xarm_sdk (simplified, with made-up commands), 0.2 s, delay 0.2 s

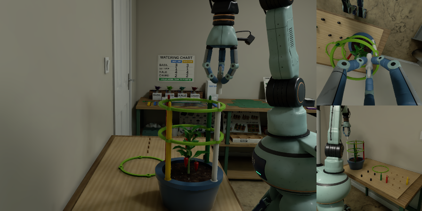R 296 285 1190, 0 -1 -100, 26 97 -1, 11, tips 0 -14 146, 12 7 146, -11 7 146. Base. Camera 458 1079 1257, 2 -98 -19, -100 -3 2
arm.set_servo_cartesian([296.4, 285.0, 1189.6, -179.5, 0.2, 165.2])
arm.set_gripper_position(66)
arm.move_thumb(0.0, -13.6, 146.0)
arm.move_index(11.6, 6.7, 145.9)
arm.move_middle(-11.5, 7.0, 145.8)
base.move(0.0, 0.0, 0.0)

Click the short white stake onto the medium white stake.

arm.set_servo_cartesian([311.6, 315.9, 1180.2, -180.1, 0.1, 165.4])
arm.set_gripper_position(0)
arm.move_thumb(0.0, -4.9, 141.9)
arm.move_index(1.0, 1.1, 140.3)
arm.move_middle(-0.5, 0.0, 139.8)
base.move(-0.1, -0.2, 0.0)
